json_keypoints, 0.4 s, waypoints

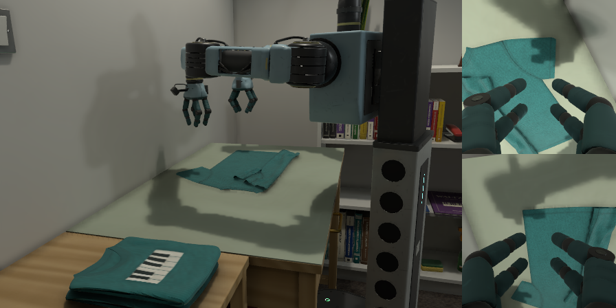R 580 -258 191, 0 0 -100, -98 -21 0, 30, tips 19 -23 131, 19 23 131, -19 23 131, -19 -23 131. L 564 61 189, 0 0 -100, 95 -33 0, 30, tips 18 23 131, 19 -23 131, -19 -23 131, -19 23 131. Base. Camera -322 1098 413, 56 -79 -25, -82 -58 -3
{"right": {"points": [579.7, -258.0, 310.7, 604.2, -252.8, 190.8, 555.3, -263.1, 190.7], "thumb": [18.5, -23.2, 130.8], "index": [18.6, 23.0, 130.8], "middle": [-18.6, 22.8, 130.9], "ring": [-18.6, -22.9, 130.6]}, "left": {"points": [564.5, 60.6, 309.3, 587.8, 52.4, 189.2, 540.3, 68.8, 189.4], "thumb": [18.5, 23.3, 131.0], "index": [18.6, -23.1, 131.1], "middle": [-18.6, -22.9, 130.7], "ring": [-18.6, 23.1, 131.1]}, "base": [0.0, 0.0, 0.000]}

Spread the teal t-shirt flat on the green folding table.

{"right": {"points": [576.6, -258.9, 311.8, 601.0, -253.7, 191.8, 552.3, -264.0, 191.8], "thumb": [18.5, -23.1, 130.8], "index": [18.6, 23.1, 130.7], "middle": [-18.6, 23.3, 130.9], "ring": [-18.6, -23.4, 130.5]}, "left": {"points": [561.8, 59.4, 311.2, 585.2, 51.3, 191.2, 537.7, 67.7, 191.3], "thumb": [18.5, 23.6, 130.9], "index": [18.6, -22.8, 131.1], "ring": [-18.6, 23.4, 131.0]}, "base": [10.1, 1.9, 0.000]}
